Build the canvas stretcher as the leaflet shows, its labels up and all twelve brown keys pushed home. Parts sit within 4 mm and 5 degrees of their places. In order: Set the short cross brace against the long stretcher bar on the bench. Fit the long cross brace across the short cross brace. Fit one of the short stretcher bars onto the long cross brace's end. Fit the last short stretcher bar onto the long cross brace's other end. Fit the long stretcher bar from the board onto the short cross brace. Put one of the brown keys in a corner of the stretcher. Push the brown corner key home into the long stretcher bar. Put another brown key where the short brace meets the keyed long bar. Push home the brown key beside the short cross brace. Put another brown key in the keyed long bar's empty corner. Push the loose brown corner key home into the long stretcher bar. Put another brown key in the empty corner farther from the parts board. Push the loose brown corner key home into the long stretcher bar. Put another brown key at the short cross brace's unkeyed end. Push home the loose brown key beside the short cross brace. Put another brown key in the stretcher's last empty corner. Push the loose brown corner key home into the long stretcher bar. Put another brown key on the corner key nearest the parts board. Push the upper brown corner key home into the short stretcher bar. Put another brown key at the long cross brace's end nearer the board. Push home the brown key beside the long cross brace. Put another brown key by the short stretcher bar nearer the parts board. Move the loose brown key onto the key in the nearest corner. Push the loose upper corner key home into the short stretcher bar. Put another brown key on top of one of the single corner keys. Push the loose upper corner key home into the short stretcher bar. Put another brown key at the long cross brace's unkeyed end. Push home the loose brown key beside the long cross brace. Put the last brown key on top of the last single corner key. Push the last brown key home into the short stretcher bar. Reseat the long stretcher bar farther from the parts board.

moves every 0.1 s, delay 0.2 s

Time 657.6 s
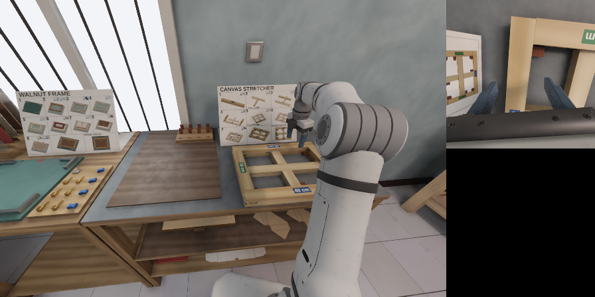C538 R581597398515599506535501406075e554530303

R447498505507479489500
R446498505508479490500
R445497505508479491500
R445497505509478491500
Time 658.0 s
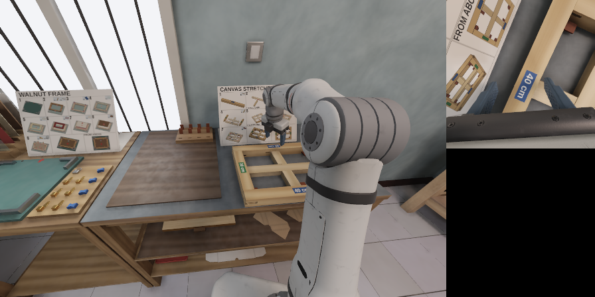C538 R558597400528593523563500423075e544526295

R444497506510478492500
R443497506511479493500
R443497506511479494500
R443497505511478495500
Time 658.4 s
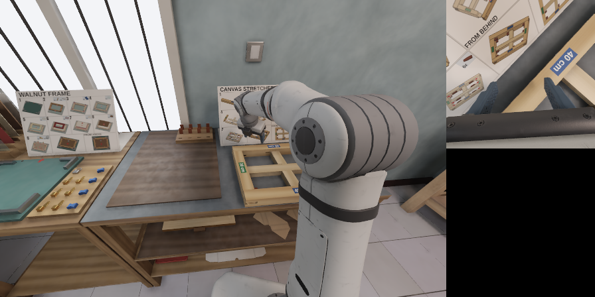C538 R533595402528585545585500447075e538524288

R443497505512478496500
R442497506513479497500
R441496505513479499500
R442497505512479499500
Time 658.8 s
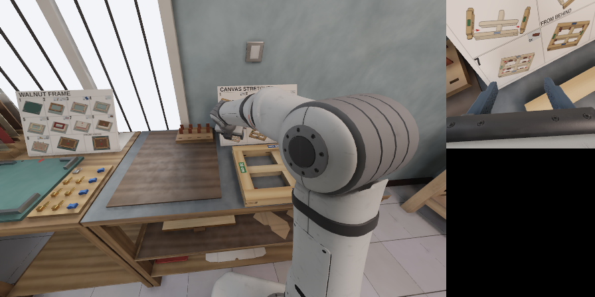C538 R508594404516573567597499477075e534523285

R450496513511481500500
R463495528508486501500
R479495541505492501500
R492498546
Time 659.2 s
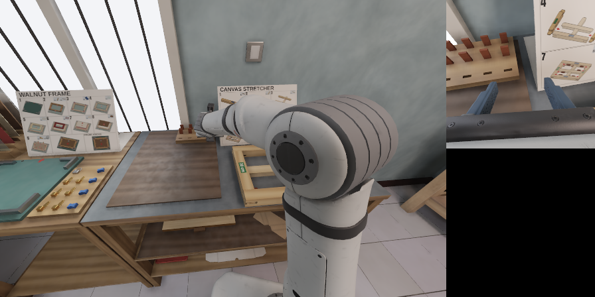C538 R484592409496560580600500506075e529525288

R500503540
R502510528
R501511516
R501506507
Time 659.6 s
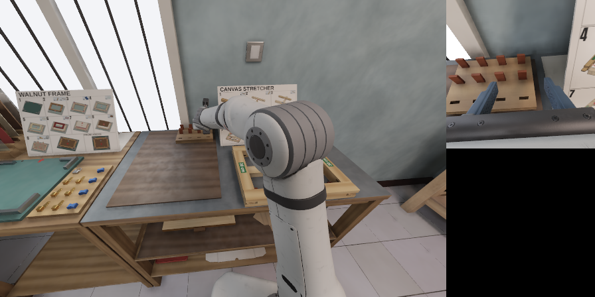C538 R480593427492558581599500510075e525531300

hold
hold
hold
R500502503500500500460
